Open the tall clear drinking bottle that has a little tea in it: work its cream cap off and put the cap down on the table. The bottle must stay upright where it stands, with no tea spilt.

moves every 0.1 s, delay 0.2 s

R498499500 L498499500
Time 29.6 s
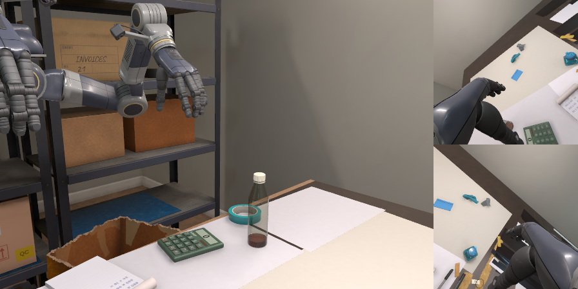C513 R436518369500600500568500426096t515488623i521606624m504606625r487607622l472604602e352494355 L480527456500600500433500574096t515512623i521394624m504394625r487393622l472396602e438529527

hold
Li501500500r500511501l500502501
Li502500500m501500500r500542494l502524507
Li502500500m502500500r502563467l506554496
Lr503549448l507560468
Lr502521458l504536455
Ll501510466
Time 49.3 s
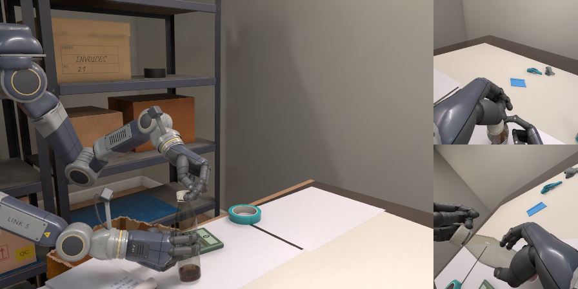C513 R487598438567525570573496432041t514514624i525568625m506571624r490543556l478542551e363559415 L489573436493571430401501511000t516434611i523450621m505462614r490458557l478459552e407578509

Rt508557474m499475489 L499488500t496536506i502481501m498476503r500500502
L499492500500505500500t500524501i501481501m500480501
L499496500500511500500i499488500r500500502
L500499501500515500500t501505499i497495500m502495500r500500502
L501499501500517500500t501501499i497499500m502499500
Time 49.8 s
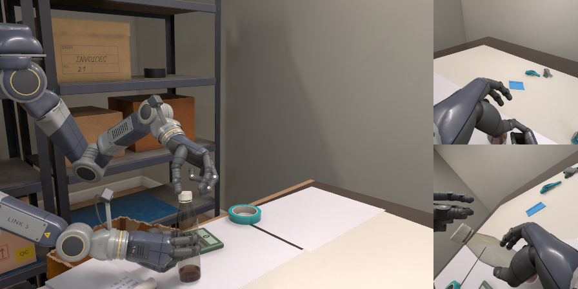C513 R487598437567525570573496432041t516514624i525569625m506571624r490543556l478542551e363559415 L489567436491571430401501514042t512482625i528425624m503425625r490459564l479461559e412575510

L500499501500519500500m502501500r500501501
L500499501500519500500t501500500i499501500e520483506
L500499501500519500500t501499500
L500499500500519500500t501499500
L500499500500519500500i499501501
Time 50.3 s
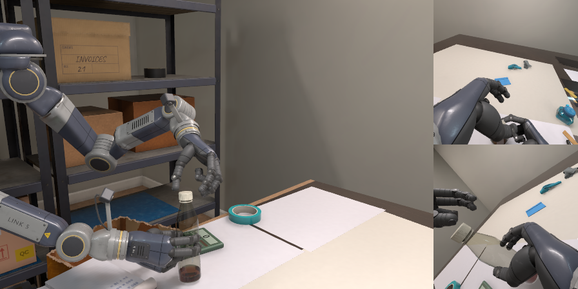C513 R488598437567525570573496432041t516514624i525569625m506571624r490543556l478542551e363559415 L489567436469571437411500545052t513487624i525420625m506421625r490460566l479461559e421568513

L500499500500519500500t501499500
L500499500500519500500
L499499499500519500500m501500500
L499499499500519500500
L499500500501519500500
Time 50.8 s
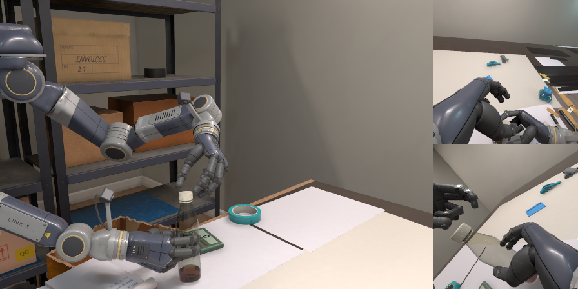C513 R488598437567525570573496432041t516514624i525569625m506571624r490543556l478542551e363559415 L489567437448571452433500574050t514486624i524421626m506421625r490460566l479461559e433558511

L499500500501516500500
L499499499500513500500
L499499499500508500500
L498499500
hold
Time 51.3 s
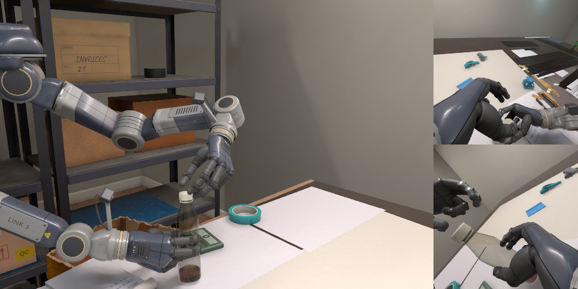C513 R488598437567525570573496432041t516514624i525569625m506571624r490543556l478542551e363559415 L489567437435570471459500591050t515485624i524421626m507421625r490460566l479461559e443549503

hold
R495502499502500502500
R494502497504500502500
R493502495506500503500
R492502494507500503500
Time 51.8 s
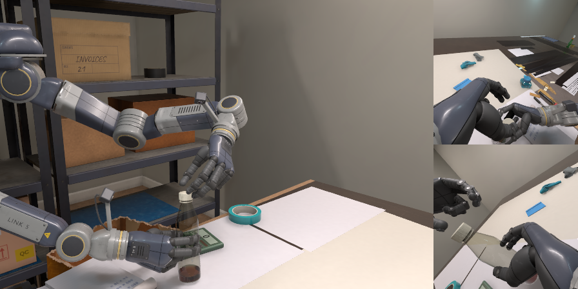C513 R487598437567525570573497432041t516514624i525569625m506571624r490543556l478542551e362560414 L489567437434571473462500592050t515485624i524421626m507421625r490460566l479461559e444548503

R492502494507500502500
R494502495506500502500
R495502496504500502500
R496503497503500501500t503545485i497480494m500480492
Rt500517498i499493499m500493498
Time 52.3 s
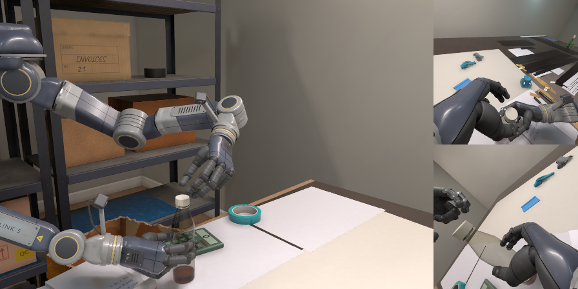C513 R485599434566519573573508432041t518515624i525570625m506571624r490543556l478542551e358564410 L489567437434571473461499592050t515485624i524421626m507421625r490460566l479461559e444548503

Rt500499500i500501500m500501500
Rt500499500i500502500m499502500
Rt500499500i500503500m499503500
Rt500499499i500503500m499503500
Rt498494499i499512500m500512500r500498503l501498502
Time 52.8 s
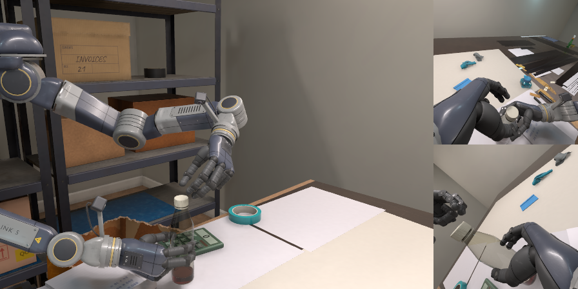C513 R484600433566517573573510432048t518510625i525572625m506574625r490543556l478542551e358565410 L489567437434571473461499592050t515485624i524421626m507421625r490460566l479461559e444548503

Rt497488499i499519500m501519500r500497504l501497503
Rt497492500i499513500m501513500r500498506l500498505
Rt499498501m501504500
R498497500499500500500t499502501m500499500l501500503
R498494501497500500500t500503500r500500502l501500502
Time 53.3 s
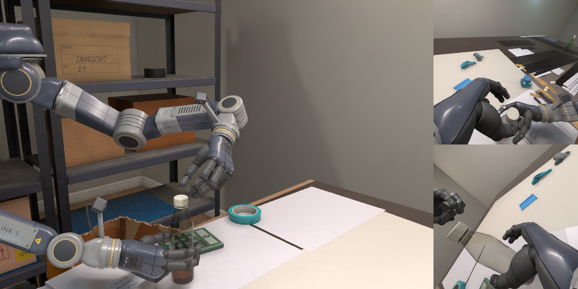C513 R484600433566517573573510432076t516500624i524590626m506592625r490540560l478539555e358565410 L489567437434571473461499592050t515485624i524421626m507421625r490460566l479461559e444548503

R498490501495500500500r500500502
R498487502494500500500r500500502l500500502
R497486502493500500500r500500502
R497487502493500500500
R497488502495501500500
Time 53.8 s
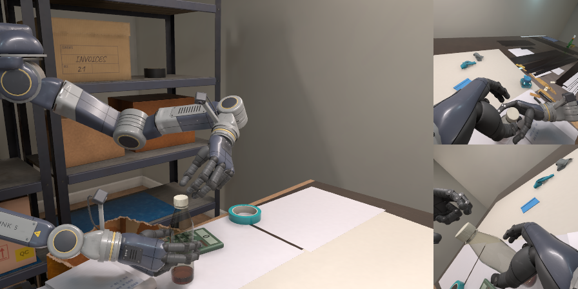C513 R484597434566523572573506432073t515503624i524590626m506591625r490540565l479539558e356567408 L489567437434571473461499592050t515485624i524421626m507421625r490460566l479461559e444548503

R497493501497500500500
hold
hold
hold
R499498501t500504500i500496500m500496500 L497501498
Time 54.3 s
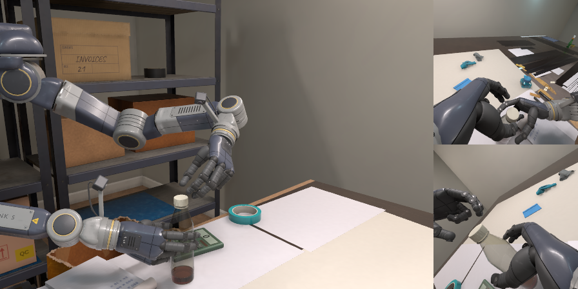C513 R484593434566529570573501431073t515503624i524590625m506591625r490540566l479539559e354568406 L489567437434571473461499592050t515485624i524421626m507421625r490460566l479461559e444548503

R499498501500500499500t500508500i499497500 L495504497500501499500
R498498500t501527498i499488500m500488499r500500498l500501498 L493507497e498503501
R498498500t500508500i500496500m500496500r499500500l501500500 L494508497e497503502
R498497500500501499500t500493500i500502500m500502500r500500501l500500501 L496508498
R498496500t499486500 L497508499
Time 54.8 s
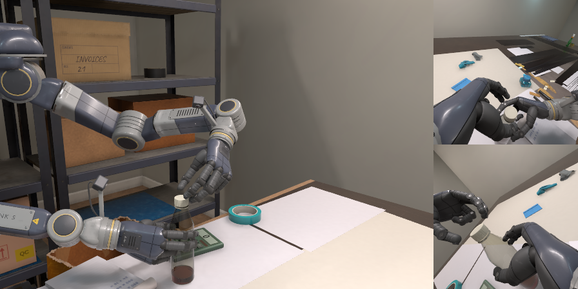C513 R484593435566528570573500431049t516519624i523583626m506583625r490540565l478539558e354568406 L487569436435571474462500593050t515485624i524421626m507421625r490460566l479461559e443549503

Rt500491500 L498507500
R499498500t500497500 L498505500
hold
Rt500501500
R498498500
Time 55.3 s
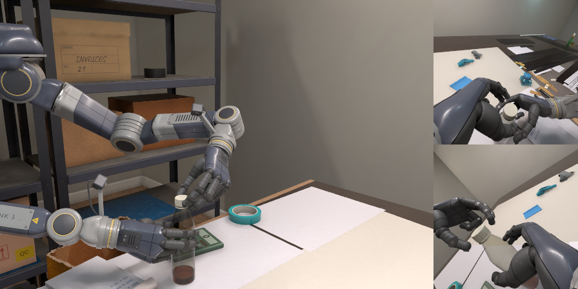C513 R484592435567528569572500431066t515506624i523587626m506587625r490540566l478539560e354569407 L487573436435571474462500593050t515485624i524421626m507421625r490460566l479461559e442551503

Rt500509500i500492500m500492500
Rt500512500i500489500m500488500
Rt500502500i500501500m500499500
Rt501515498i500495499m500494499r500500498l501500499
Rt503536491i499484497m500484496r500500497l501500497
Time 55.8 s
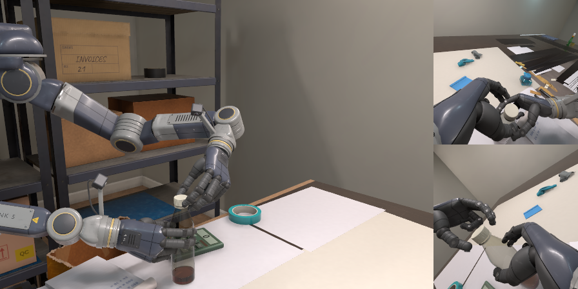C513 R484592435567527569572500431050t515514624i524579626m506579625r490540566l478539560e354569407 L487573436435571474462500593050t515485624i524421626m507421625r490460566l479461559e442551503

Rt506552478i498472493m499473491r500500497
R498502500t506552476i497472493m499472490r500500497l501500497
R498507500t506552474i497469491m499469488r500500497
R498513500r500500497l501500498
R498518499r500500497l500500498 L499500500
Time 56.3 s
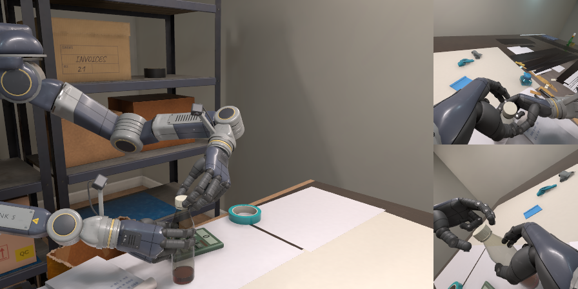C513 R484592435567527569572500431041t516521624i523578625m506578625r490540562l479539556e354569408 L487573436435571474462500593050t515485624i524421626m507421625r490460566l479461559e442551503

R497520499l500500498
Rt504552473m498472489r500501497l500500498
hold
hold
R496518500r499501499l500501499
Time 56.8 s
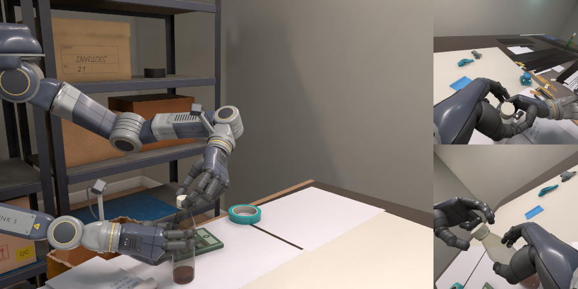C513 R484593435567525570572497431041t520521624i525577625m507577625r491541558l479539553e356567412 L486573436435571474462500593050t515485624i524421626m507421625r490460566l479461559e442551502

hold
hold
Rr500501499l500501499
hold
L501499500
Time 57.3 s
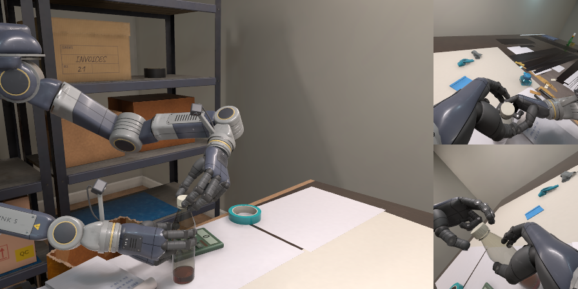C513 R485593435567525570572497431040t520521624i525577625m507576625r490542557l479540552e356567412 L486573436435571474462500593050t515485624i524421626m507421625r490460566l479461559e442551502

hold
hold
hold
L502500499t501495500i500503500m500502500
L504500499t502479496i499510498m499509498r500499498l500500498
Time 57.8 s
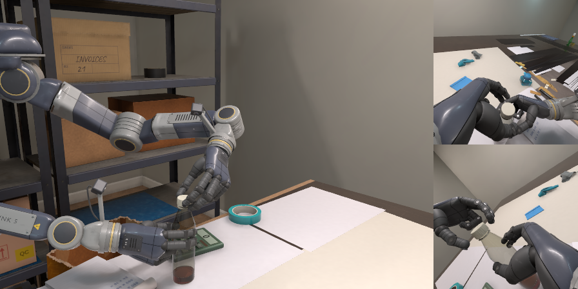C513 R485593435567525570572497431040t520521624i525577625m507576624r490542556l478541551e356567412 L487573436435571474462500593050t515485624i524421626m507421625r490460566l479461559e442551502

L503500499t500494500i500507500m500506501r500499500l500500501
Lt500496501i500510501m500510501r500500501l500500501
Lt500491498i500504499m500504499r500501500l501500500
Lt503466487i498514495m499513494r500500497l501500498
Lt507450471i497523490m499520489l501500497
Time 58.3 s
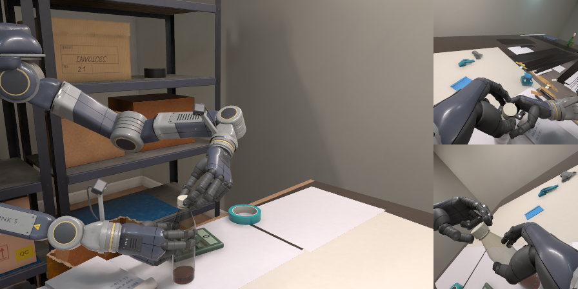C513 R485593435567525570572497431040t520521624i525577625m507577624r490542556l478541551e356567412 L488573435435571474462500593029t515476624i524432626m506431625r490460566l478461560e443550501

Lt508450468i497528488m499521489r500500497
Lt508449466i496532486m499526487r500500497l501500497
Lt508449466
L500501500500499500500t510449465i492526488m500531483r500500497l500500498
L500501501500494500500t511450466i492527488m499532482l500500498
